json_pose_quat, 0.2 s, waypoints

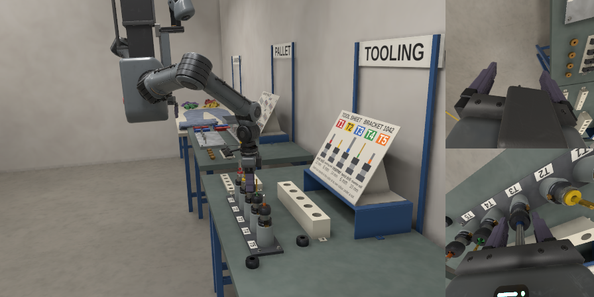R 370 -418 967, 0 0 -100, 30 95 0, 51. L 100 581 1108, 0 0 -100, 91 -41 0, 94. Base. Camera 69 -1671 1446, 15 96 -25, 98 -17 -5
{"right": {"position": [0.370, -0.418, 0.967], "rotation": [0.001, 0.154, 0.988, 0.001], "gripper": 0.051}, "left": {"position": [0.100, 0.581, 1.108], "rotation": [0.001, -0.841, -0.542, -0.002], "gripper": 0.094}, "base": [0.000, 0.000, 0.000]}

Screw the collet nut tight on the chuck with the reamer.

{"right": {"position": [0.370, -0.419, 0.967], "rotation": [0.000, -0.068, 0.998, 0.001]}}
